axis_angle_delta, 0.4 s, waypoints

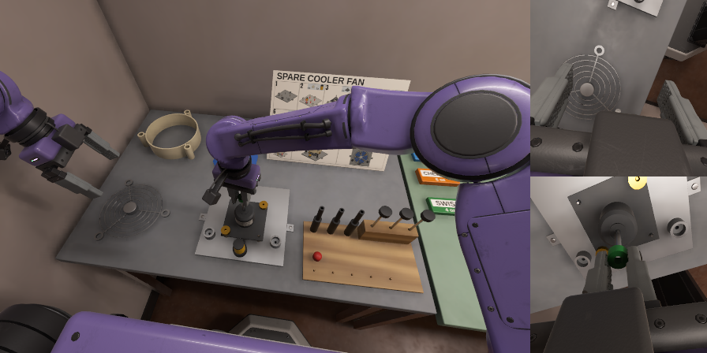R 426 113 156, 0 -1 -100, -17 -99 1, 21. L 382 397 273, 6 -37 -93, -99 -17 1, 94. Base. Head 8 54. Camera 123 11 681, 58 8 -81, 13 -99 0

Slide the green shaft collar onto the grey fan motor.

right position: 0.0 -0.1 -0.9; rotation: 0.32 -0.25 -0.91 0.5; gripper: 1.3
left position: 0.0 -0.1 0.0
